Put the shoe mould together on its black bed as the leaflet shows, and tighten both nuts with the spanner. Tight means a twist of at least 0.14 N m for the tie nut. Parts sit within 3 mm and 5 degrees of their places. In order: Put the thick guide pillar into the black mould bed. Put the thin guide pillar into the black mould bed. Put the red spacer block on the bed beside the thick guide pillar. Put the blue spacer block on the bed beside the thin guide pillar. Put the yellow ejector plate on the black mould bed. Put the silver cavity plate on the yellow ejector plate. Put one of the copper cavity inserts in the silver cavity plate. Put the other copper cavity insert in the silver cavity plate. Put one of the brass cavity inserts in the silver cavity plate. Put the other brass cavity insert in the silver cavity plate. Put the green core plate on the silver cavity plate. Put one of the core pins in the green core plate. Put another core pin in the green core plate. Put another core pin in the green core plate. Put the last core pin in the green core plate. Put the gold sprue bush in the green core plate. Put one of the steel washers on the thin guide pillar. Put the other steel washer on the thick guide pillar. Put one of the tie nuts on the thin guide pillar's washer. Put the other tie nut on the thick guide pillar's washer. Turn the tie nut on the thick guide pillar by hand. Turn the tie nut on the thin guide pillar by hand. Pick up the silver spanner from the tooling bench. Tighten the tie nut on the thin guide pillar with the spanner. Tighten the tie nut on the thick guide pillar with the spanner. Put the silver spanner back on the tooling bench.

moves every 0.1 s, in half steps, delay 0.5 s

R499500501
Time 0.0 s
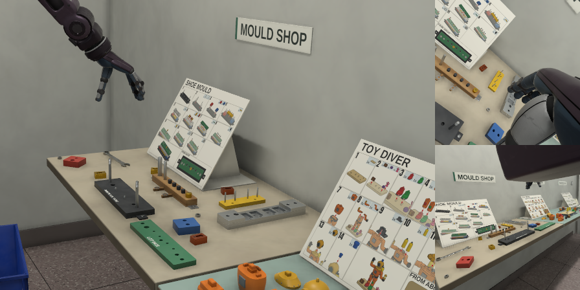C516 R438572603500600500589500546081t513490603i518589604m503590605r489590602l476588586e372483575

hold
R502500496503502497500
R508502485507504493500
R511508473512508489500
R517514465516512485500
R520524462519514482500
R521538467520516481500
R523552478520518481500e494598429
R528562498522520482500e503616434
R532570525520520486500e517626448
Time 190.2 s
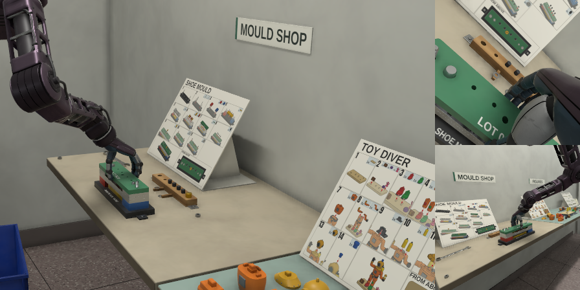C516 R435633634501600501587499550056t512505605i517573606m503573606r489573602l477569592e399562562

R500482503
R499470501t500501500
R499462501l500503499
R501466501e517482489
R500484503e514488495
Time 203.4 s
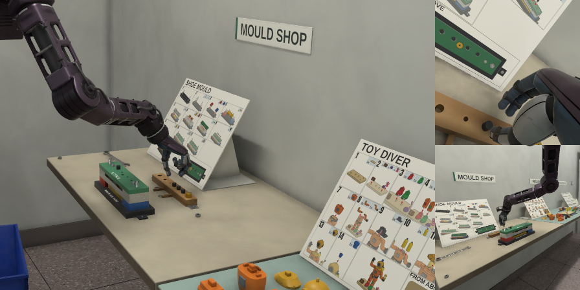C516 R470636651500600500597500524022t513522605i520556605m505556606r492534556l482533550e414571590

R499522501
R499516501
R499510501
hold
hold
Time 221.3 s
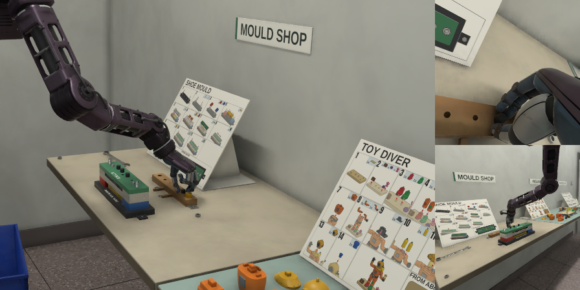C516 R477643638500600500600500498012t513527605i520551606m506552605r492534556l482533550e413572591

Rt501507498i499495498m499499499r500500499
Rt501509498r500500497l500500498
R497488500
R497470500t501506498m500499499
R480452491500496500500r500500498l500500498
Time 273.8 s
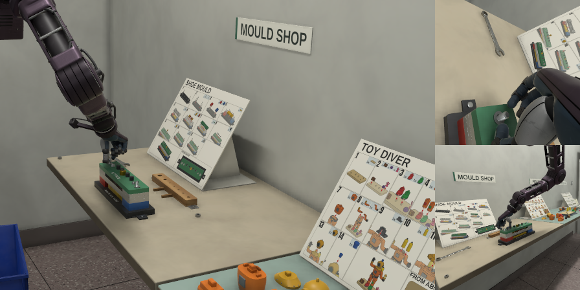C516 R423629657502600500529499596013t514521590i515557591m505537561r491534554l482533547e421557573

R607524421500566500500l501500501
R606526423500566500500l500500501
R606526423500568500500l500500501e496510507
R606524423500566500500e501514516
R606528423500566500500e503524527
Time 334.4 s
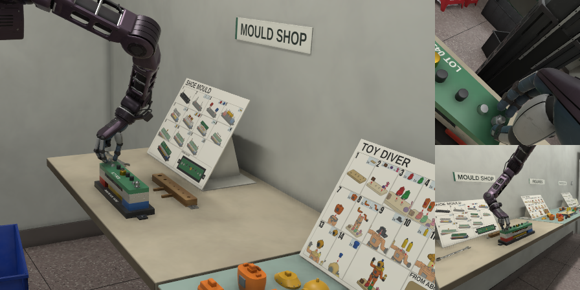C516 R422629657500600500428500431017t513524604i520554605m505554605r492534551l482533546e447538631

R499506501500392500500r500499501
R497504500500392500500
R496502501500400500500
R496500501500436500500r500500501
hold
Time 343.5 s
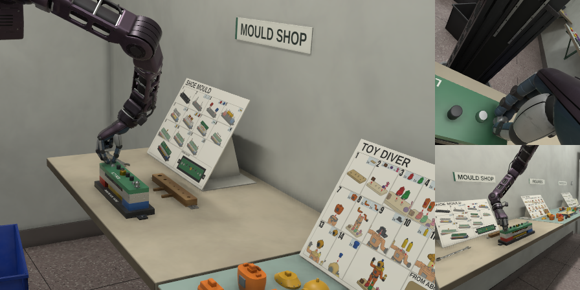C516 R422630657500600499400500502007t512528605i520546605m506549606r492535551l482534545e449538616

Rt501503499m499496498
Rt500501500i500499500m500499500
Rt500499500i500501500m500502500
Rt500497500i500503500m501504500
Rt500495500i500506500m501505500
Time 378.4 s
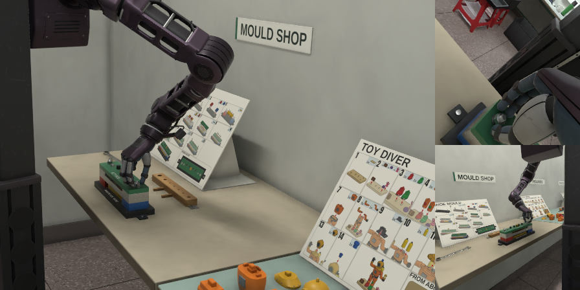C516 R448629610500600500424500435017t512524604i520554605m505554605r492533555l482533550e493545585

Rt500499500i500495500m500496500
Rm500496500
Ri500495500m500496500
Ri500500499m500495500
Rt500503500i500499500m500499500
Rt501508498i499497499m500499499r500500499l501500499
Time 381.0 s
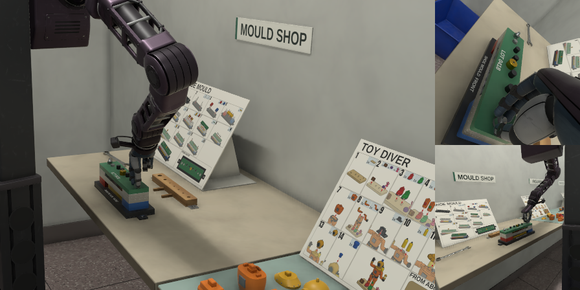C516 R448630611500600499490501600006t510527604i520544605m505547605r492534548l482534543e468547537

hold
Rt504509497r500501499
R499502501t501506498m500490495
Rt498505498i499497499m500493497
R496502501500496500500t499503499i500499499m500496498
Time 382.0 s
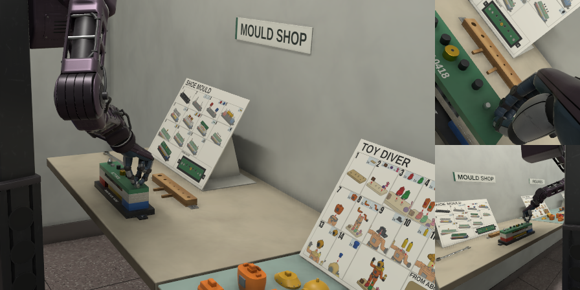C516 R448629611500600500569500572001t515533603i519543604m505549606r491536547l482535543e430559531

R500500503500402500500t499499501i500505501m500502500r500499503l500498502
R500500500499398501500t498498501i500505501m500501500l500498505
R503502497499404501500t498497501r500499506l500499503e620454557
R504504499499412501500i500502501l500500502e592466559
R501504501500418500500t499498501l501500501e577474565
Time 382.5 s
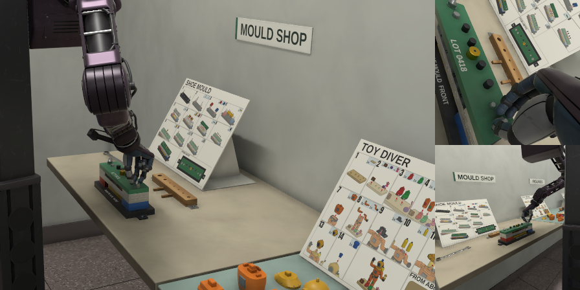C516 R447628611500600500530500595010t515529603i520548604m505554605r491535547l482535543e451552531

R500502503500420500500i500501500r500500502e570476571
R501502501499420501500r500500502l500500501
R500500503500434503500l500500501
R498498504500464503500l500500501
Rl500500501
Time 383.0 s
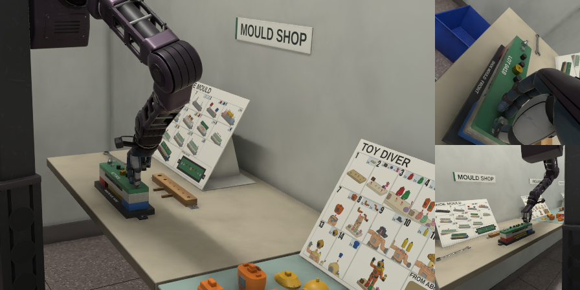C516 R447629610501600499450501586016t513525604i520553606m505554605r492534553l482533547e479543545

R496498501500496500500m501501500l500500501
Rl500500501
hold
Rl501500501
Rt500501500i500496500m500496500
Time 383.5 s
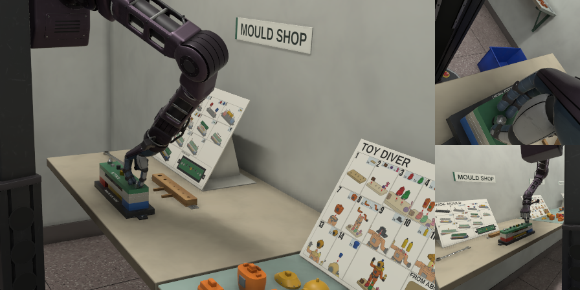C516 R448629610500600499418500557017t513525605i520554605m505554605r492534555l482533548e488540556

hold
Ri500496500m499495500
Ri500495500m500495500
Rm500495500
Ri500495500m500495500
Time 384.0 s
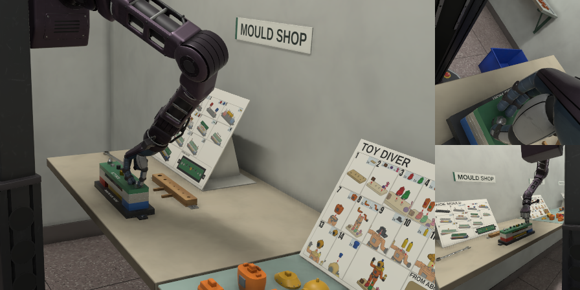C516 R447629610500600500417500556016t513525605i520553605m506554605r492534555l482533549e488540556

Ri500495500m500499500
Rt500502500m500499500
Rt500507498i499499499m500497498
Rt500511497i499498498m499495498r500500498l500500498
R499502501500504500500
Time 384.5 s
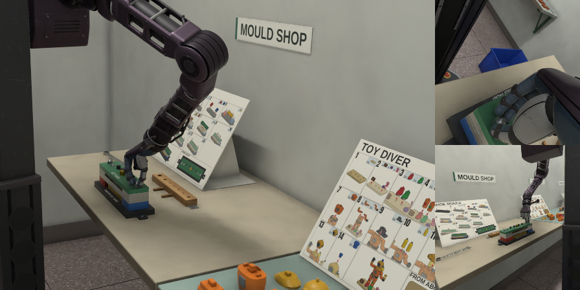C516 R447629610500600500417500556010t513525605i520546605m506547606r492534555l482533550e488540556

R500502503499526499500i499497499m499494498r500500497
R500502503500552497500l501500498
R498502504501570499500t500511497i499496499r500500498
R497502503500576500500t500512497i499495498m500493497r500500498l500500498
R499502501500580500500t500514496r500500498l500500498e428526433
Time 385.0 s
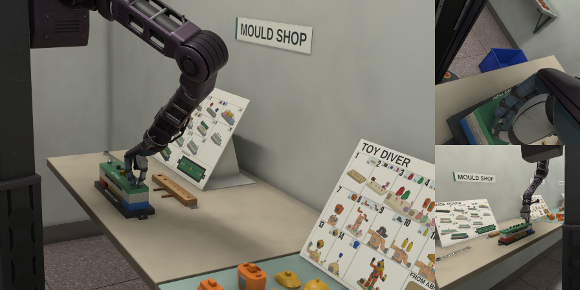C516 R447629610500600500419500559006t513526604i520544605m505546605r492534553l482533548e488540556

R500502503500586500500r500500498e418528437
R498500504501592499500t501513496i500497499m500492496r500500498l500501498
R498500504501600499500i500498499r500501498e366548442
R500500503501612499500
R500502503501620499500
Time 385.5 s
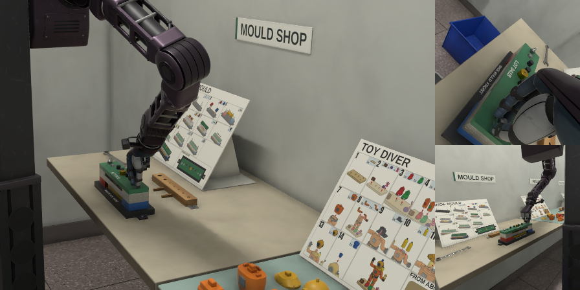C516 R447630611500600499463501593005t512527605i519543605m505546606r492534551l482533545e476544542

R500502500499620499500e300558512
R499502499499600499500i500499500r500501499l500501499
R499502499499556499500
hold
hold
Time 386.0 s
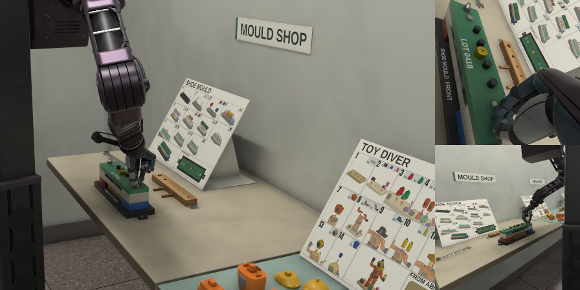C516 R448630611499600501552500586005t512527605i519542604m506547606r492534548l482534544e440557530

Rt502510497i499497499m498488494r499501499
R497502503t501508498i499497499m498490495
R497500503499494501500t500503499i500499499m499496498r500501500
R496500501499484501500t499499500i500501500m501501500r501499501
R499498501500468500500t499497500i500503500m501503500
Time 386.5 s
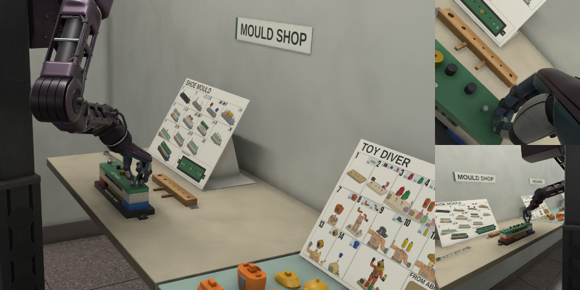C516 R448629611500600501584499555005t513528604i520544605m507548606r492535547l482535543e418562535

R497496503500452500500t499495500i500505500m501505500
R498496504500426500500t500494500i500509500m500507499r500500502l500499501e631464479
R498498504499400501500t500499500i500507500m499505499r499499503l500498505
R500500503499386501500m498501499l500499503
R500500500499386501500r500499505l500499502
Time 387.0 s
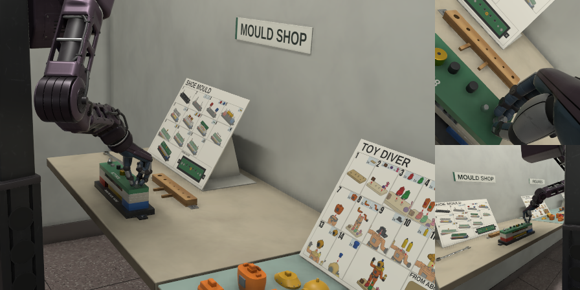C516 R448629611500600500577500564009t513527604i521546605m507550607r492535548l482535543e423561533

R500502497497396500500l500500501e634450552
R503504497497408500500m500499500r500500504e602462555
R500504500499414501500l501500501e583472562
R501502501501416501500l501500501e572476564
R501500501501416501500l500500501
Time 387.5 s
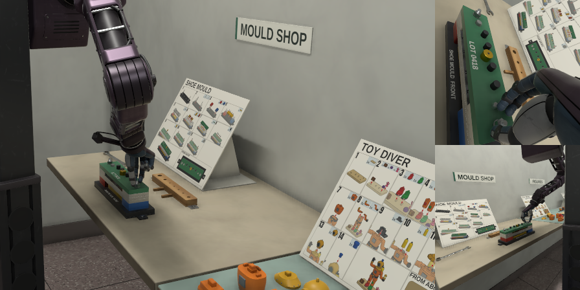C516 R447629611500600500502500600018t513524604i520554605m505555605r492534551l482533546e462549534

R500500503499426501500l500500501
R498500504499454501500l500500501
Rl500500501
R496498501500496500500l500500501
Rl500500501
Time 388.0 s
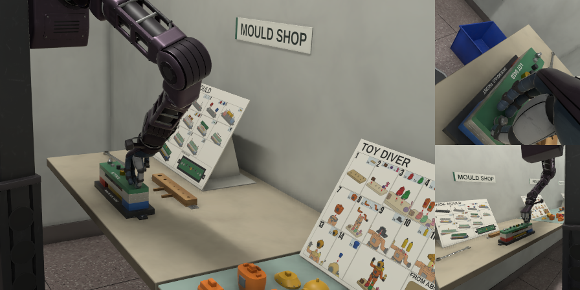C516 R448630610501600500431501573017t513524604i520554605m505554605r492534555l482533548e483542549

hold
hold
Rm500502500l501500501
hold
R500502503
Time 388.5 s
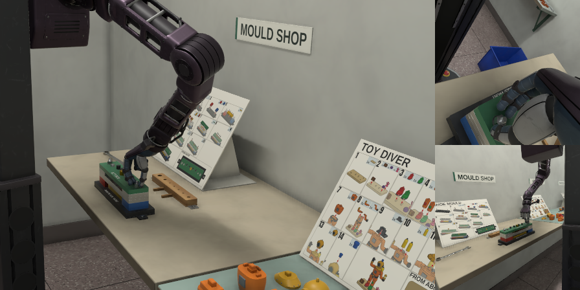C516 R447630610501600500418501557017t513524604i520554605m505553605r492534555l482533549e486541554

Rm500502501
hold
R499500501
hold
Rt500501500m500502501
Rt500505500i500496501m500496501
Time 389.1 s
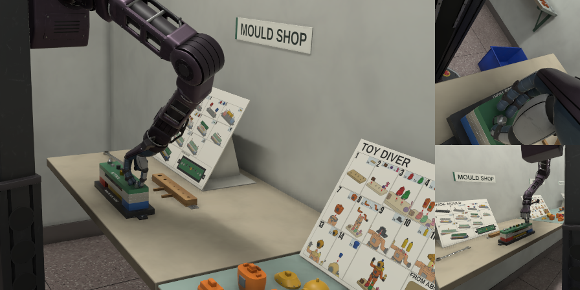C516 R448630610501600500418501557017t513524604i520554605m505554605r492534555l482533550e486542554

hold
Rt500505500i500495500m500495500
Rt500499500i499493500m500494500
Ri500493500m500494500
Ri500493499m500499499
Rt500508498i499498498m500498498
Rt501513496i499498498m500496497r500500498l500500498
Rt501515496m499495497
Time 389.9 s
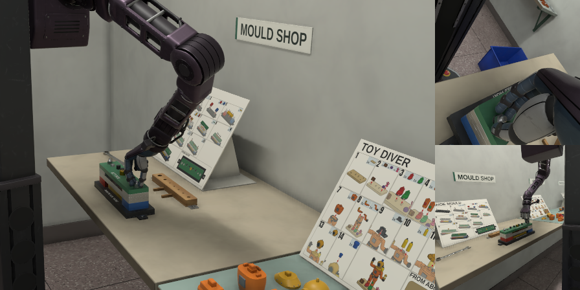C516 R448630610501600500418501557009t513527605i520549606m505549606r492534555l482533550e486541554

Rt501511497i499497499m499495498r500500497
R497498503500516500500t501509498l500500498
R497498503500542500500r500500498
R496498504500564500500i499496498r500500498l501500498
R494498503500576500500
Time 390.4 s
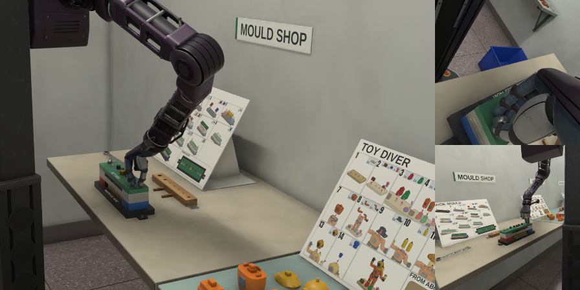C516 R448630610501600500418501557007t513528604i520546605m505548605r492534554l482533549e486542554

R494498503500582500500t501512496i499495498r500500498l500501498e427522431
R496500504501590499500t502514496r500500498l500500498e414528432
R496500504501596499500m500495498r500500498l500500498e397536437
R496498507503606500500r500501498l500501498
R497498506503614500500l500501499
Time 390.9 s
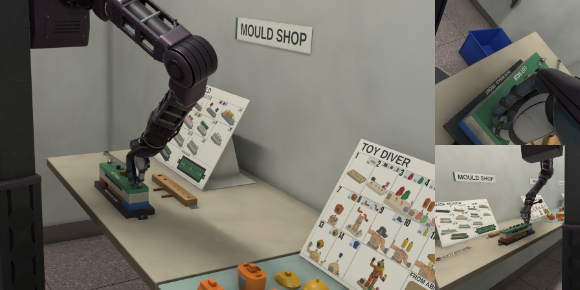C516 R448630610501600499446501584006t512527605i520545605m505546605r492534551l483533546e479543545

R498498504501622499500t505514495i499498499l500501499e303560480
R500498503500622497500
R500500503499600499500r500501499
R497500503499554499500
Ri498495498m500492496
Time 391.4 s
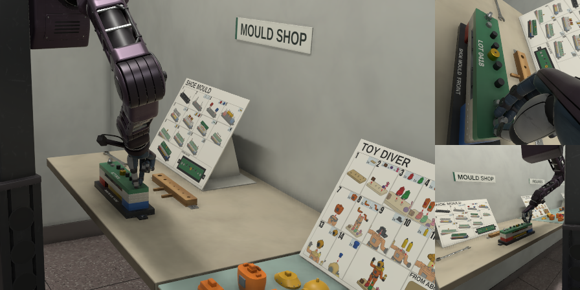C516 R448630611499600500532500595005t510527605i520544604m505547605r492534548l482534543e449554531

hold
hold
R498500504500492500500t502509498i499496499m500493497
R498498504500484500500t501503499i500498499m500497499
R498496504499468501500t500499500i500501500m500501500
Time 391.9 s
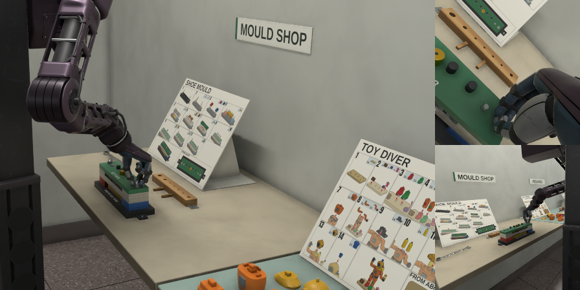C516 R448629610501600500584499554004t512530604i520546605m505548606r492535547l482535543e416562535

R498494504499450501500t500497500i500503500m500503500
R498496504500422500500t500495500i500505500m500505499
R498500504500398500500t500497500
R500502503499386501500i500505500m500504500r500500501l500500501
R503500500499386501500m500502500r500499503l500499503
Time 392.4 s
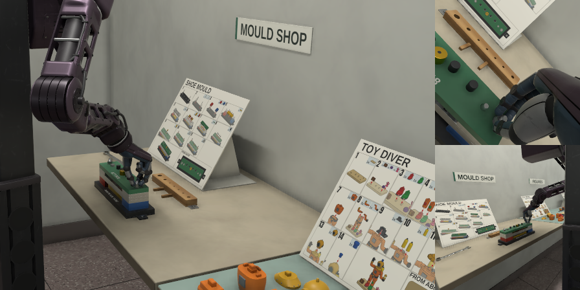C516 R448629610501600500577500564006t513529604i520546605m504549607r492535547l482535543e422561533

R503502497499396501500t500499500l501498504e643448555
R503504497499408501500m501500499r500499505l500499504e604462558
R501504499499414501500l500499503e583472562
R503502500500416500500r500500503e572478564
R501502501500418500500l500500501
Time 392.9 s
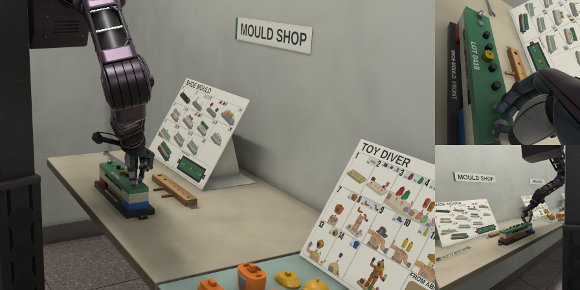C516 R447629611501600500501500600016t513526604i520553605m504555606r492535548l482534544e462549534

R500500503499428501500r500500502l500500501
R498498504499456501500l500500501
hold
hold
R497500503500500500500t500501501i500498501m500499501l501500501
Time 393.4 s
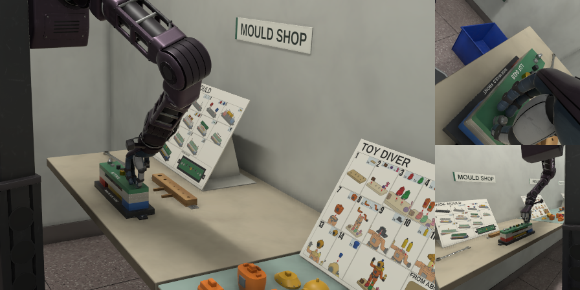C516 R448630610501600500430501572017t513525604i520554605m505554605r492534554l482533548e483542549

Rt500503500i500496500m500496500
Rt500504500i500495500
Rt500501500i500493500m500495500
Rm500496501
Ri500494500m500496501
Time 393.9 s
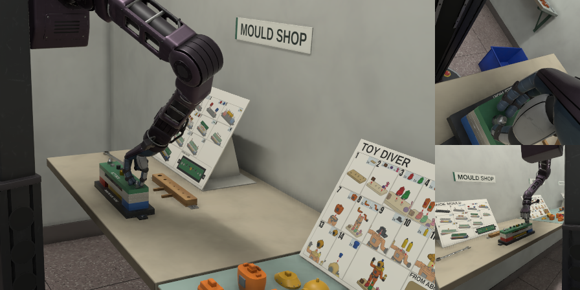C516 R448630610501600500418501557016t512525605i520553606m505553605r492534555l482533550e486542553

Ri500498499m500495500
Rt500503499i499496498m500498499
R500500500t501508498i499495498m500498498l500500499
Rt501512497i498494498m499497498r500500497l500500498
Rt501511497
